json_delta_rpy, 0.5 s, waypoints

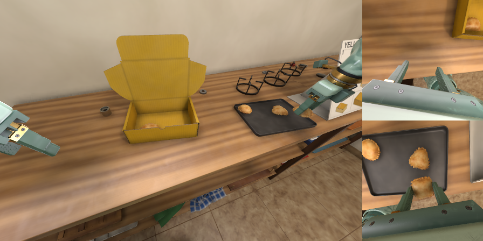R 514 -525 75, 13 3 -99, 19 -98 0, 49. L 408 261 160, 17 0 -99, -17 -99 -3, 70. Base. Camera 237 -12 367, 70 -11 -70, -15 -99 0

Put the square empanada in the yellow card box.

{"right": {"position": {"x": 3.7, "y": 116.9, "z": 21.8}, "rotation": {"roll": -0.2, "pitch": 2.0, "yaw": 32.4}, "grip": 0.41}, "left": {"position": {"x": -0.1, "y": 0.0, "z": 0.1}}}
